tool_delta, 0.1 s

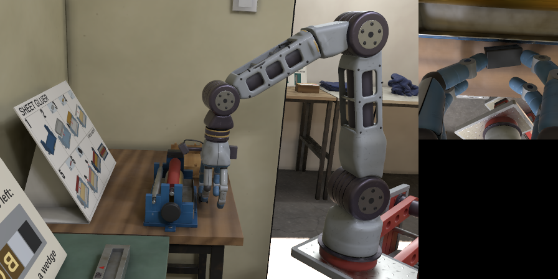R 28 417 976, -3 100 0, -12 0 99, 38, tips 18 -7 143, 18 47 150, -18 36 147, -18 -35 147. Base. Camera 454, 1 27 96, 100 -5 0

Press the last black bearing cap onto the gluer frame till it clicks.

R500500494500500500485t500518490i500470496m500500500r500500500 B500500500
